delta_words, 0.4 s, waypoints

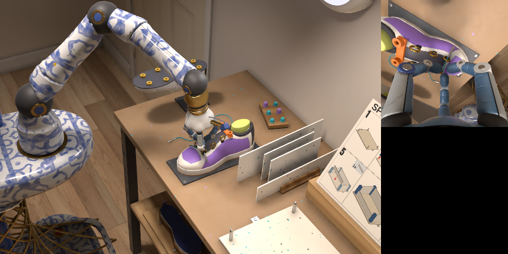R 59 1202 1350, 12 99 12, -88 16 -44, 12, tips 0 -14 133, 12 7 133, -12 7 132. Base. Camera 1313, 1 65 76, 100 -2 0

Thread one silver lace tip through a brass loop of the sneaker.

R up 3 near 1 tipnear 1 ccw 6 tipleft 2 open 1t500501500i501500501m499500500 B500500500
